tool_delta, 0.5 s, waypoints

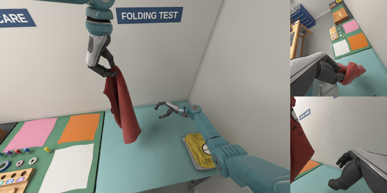R 88 563 468, -78 61 -11, -35 -29 89, 50, tips 15 14 124, 21 79 125, 4 80 125. L -118 205 359, 39 87 31, 73 -49 47, 0, tips 20 -38 125, 21 -51 126, 5 -39 121. Base. Head -10 42. Camera 773, 0 67 74, 100 0 0

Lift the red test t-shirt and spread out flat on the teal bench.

R502492502500505504499t500500500i500500500m500501499 L507497499501501530500t501460478i496529484m501506496 B500500500
